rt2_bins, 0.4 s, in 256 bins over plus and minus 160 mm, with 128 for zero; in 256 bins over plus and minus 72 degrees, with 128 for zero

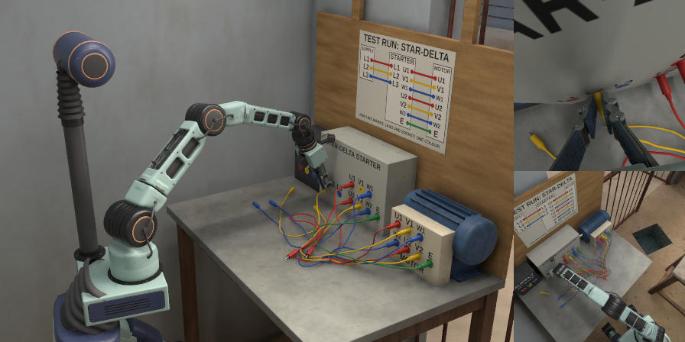R 729 267 77, 43 8 -90, 16 -99 -1, 12. Base. Camera -121 -1508 949, 29 88 -38, 95 -32 -1

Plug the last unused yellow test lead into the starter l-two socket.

0 126 128 127 128 128 128 204 128 128 128
